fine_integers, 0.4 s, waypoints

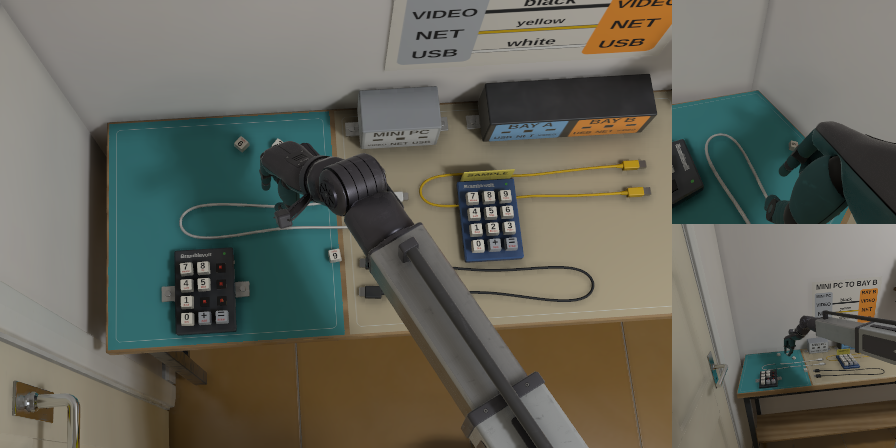R 800 225 79, -11 28 -96, 98 20 -5, 10, tips 15 27 122, 15 68 123, 6 36 86, -8 31 78, -18 32 70. Base. Camera 384 285 1340, 26 -10 -96, -34 -94 1
79960,22502,7857,-18237,-22189,-2123,982,1516,2727,12176,1487,6836,12292,628,3582,8623,-831,3119,7824,-1821,3209,7017,0,0,0

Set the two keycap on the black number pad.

84578,16496,6015,-17055,-24528,-1451,996,1507,2663,12197,1476,6841,12297,622,3552,8546,-831,3111,7799,-1800,3222,7018,-3,2,5
